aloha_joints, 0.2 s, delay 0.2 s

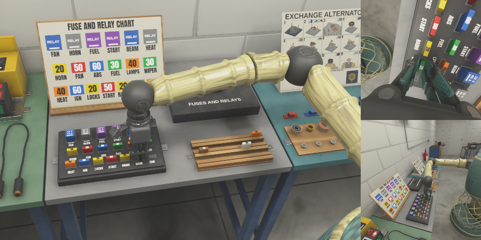R joints 95 22 86 97 95 87 10, 729 68 857, 0 0 -100, 90 -43 0, 17. Torso joints 518. Base. Camera 109 450 1747, 53 -46 -71, -60 -79 6
[1.660, 0.387, 1.502, 1.687, 1.653, 1.524, 0.171, 0.16, 0.518, 0.000, 0.000, 0.000]

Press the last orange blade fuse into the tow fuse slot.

[1.673, 0.387, 1.507, 1.688, 1.665, 1.534, 0.173, 0.19, 0.518, 0.000, 0.000, 0.000]
